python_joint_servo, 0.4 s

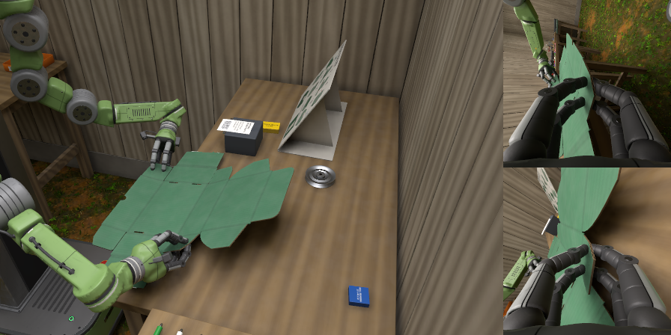R joints 23 20 36 28 104 -108 79, 644 -179 832, 34 87 -36, 50 -49 -71, 0, tips 19 -4 145, 18 9 146, -18 4 145, -18 -9 147. L joints 32 -14 50 47 124 -144 -40, 439 164 780, 12 -94 -32, -19 30 -94, 0, tips 18 7 146, 18 -6 145, -18 -8 146, -18 5 145. Torso joints 626. Base. Camera 973 -842 1640, -17 77 -61, 98 22 0
right.servo_j([0.395, 0.356, 0.623, 0.488, 1.810, -1.890, 1.371])
right.gripper.move(0.000)
right.move_thumb(0.019, -0.004, 0.145)
right.move_index(0.018, 0.009, 0.146)
right.move_middle(-0.018, 0.004, 0.145)
right.move_ring(-0.018, -0.009, 0.147)
left.servo_j([0.553, -0.243, 0.868, 0.828, 2.158, -2.505, -0.691])
left.gripper.move(0.000)
left.move_thumb(0.018, 0.007, 0.146)
left.move_index(0.018, -0.006, 0.145)
left.move_middle(-0.018, -0.008, 0.146)
left.move_ring(-0.018, 0.005, 0.145)
torso.move(0.626)
base.move(0.000, 0.000, 0.000)

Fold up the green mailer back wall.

right.servo_j([0.407, 0.336, 0.589, 0.551, 1.855, -1.909, 1.121])
right.move_thumb(0.019, 0.015, 0.133)
right.move_index(0.018, -0.024, 0.125)
right.move_middle(-0.018, -0.021, 0.128)
right.move_ring(-0.018, 0.026, 0.124)
left.servo_j([0.548, -0.273, 0.976, 0.768, 2.186, -2.522, -0.326])
left.move_thumb(0.019, -0.019, 0.129)
left.move_index(0.018, 0.027, 0.124)
left.move_middle(-0.018, 0.029, 0.121)
left.move_ring(-0.018, -0.028, 0.123)
torso.move(0.623)
